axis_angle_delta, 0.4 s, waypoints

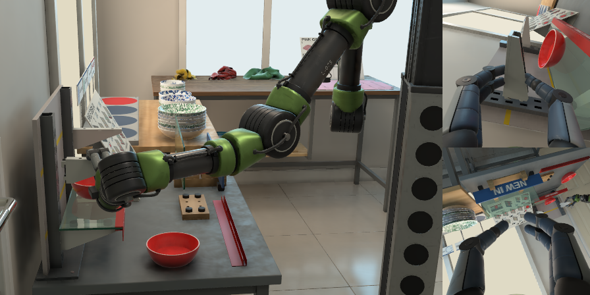R 274 -430 265, 64 55 -54, -46 83 31, 25, tips 0 -22 145, 12 21 146, -12 20 146. L 622 462 201, 59 -80 8, -3 -12 -99, 26, tips 0 19 144, 12 -23 146, -12 -25 145. Base. Camera 130 1567 591, 18 -94 -28, -98 -20 2

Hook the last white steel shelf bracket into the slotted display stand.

right position: 0.0 0.0 0.0; rotation: 1.00 -0.01 0.06 0.1; gripper: 2.5; thumb: 0.0 0.0 0.0; index: 0.0 0.0 0.0; middle: 0.0 0.0 0.0
left position: 0.6 0.2 -0.2; rotation: -0.19 0.83 0.52 3.3; gripper: 1.1; thumb: 0.0 -2.0 -0.8; index: 0.0 1.9 -0.6; middle: 0.0 2.0 -0.8
base: 0.0 0.0 0.0
